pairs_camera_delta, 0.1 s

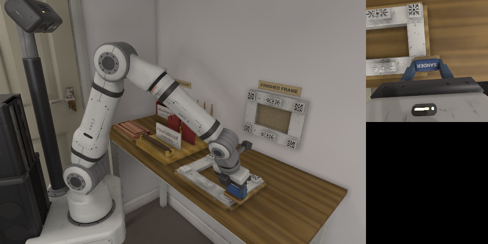R 180 230 784, 29 76 59, 66 28 -70, 55. Base. Camera 564, 2 -93 -36

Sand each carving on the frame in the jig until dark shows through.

position x=-1 y=+3 z=+1 grip=-10 | base forward=+0 left=+0 turn_left=+0.0
